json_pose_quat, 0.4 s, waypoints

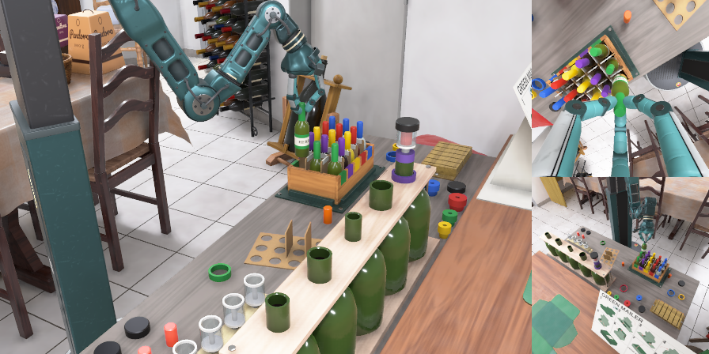R 484 -79 246, 0 1 -100, -84 54 0, 11, tips 0 -15 151, 11 7 152, -12 7 151. Base. Camera -242 -1294 751, 41 80 -44, 88 -47 -4
{"arm": {"position": [0.484, -0.079, 0.246], "rotation": [0.002, -0.479, 0.878, 0.002], "gripper": 0.011, "thumb": [0.000, -0.015, 0.151], "index": [0.011, 0.007, 0.152], "middle": [-0.012, 0.007, 0.151]}, "base": [0.000, 0.000, 0.000]}

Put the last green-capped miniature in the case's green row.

{"arm": {"position": [0.485, -0.078, 0.195], "rotation": [0.003, -0.479, 0.878, 0.001], "gripper": 0.009, "thumb": [0.000, 0.006, 0.138], "index": [-0.014, -0.010, 0.133], "middle": [0.013, -0.009, 0.132]}}
